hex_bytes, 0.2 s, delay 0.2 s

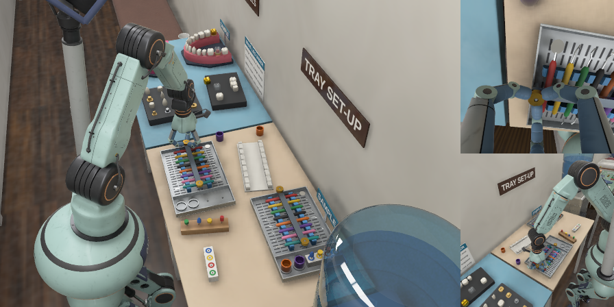R -186 1133 1296, -1 100 1, -10 1 -99, 18, tips 0 -18 131, 14 8 131, -15 8 131. Base. Camera 1168, -1 67 74, 100 2 0

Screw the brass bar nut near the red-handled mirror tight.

8027F87FF81A7F64E9CE98007BD80283E8218007CC81F7FF800800800
